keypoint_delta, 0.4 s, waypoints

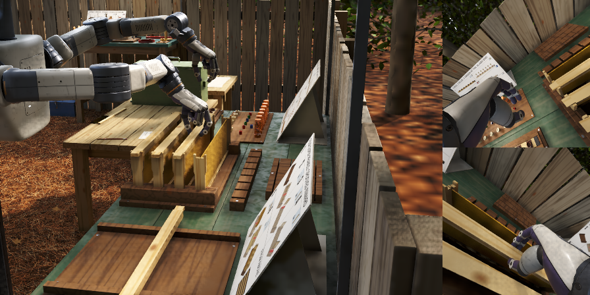R -79 466 1624, 1 100 1, 98 -1 -18, 22, tips 15 28 124, 23 64 125, 6 64 125, -10 43 56, -21 39 53. L -62 360 1956, 0 100 1, -98 0 18, 21, tips 15 -29 125, 24 -65 125, 7 -65 125, -10 -40 65, -21 -39 60. Base. Camera 603, 0 30 95, 100 0 0

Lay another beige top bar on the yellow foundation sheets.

R500501500505500500496500501t500498500i500501500m500501500r500500500l500500500 L500500500504500500495499501t500500500i500500500r500500499l501500499 B500500500
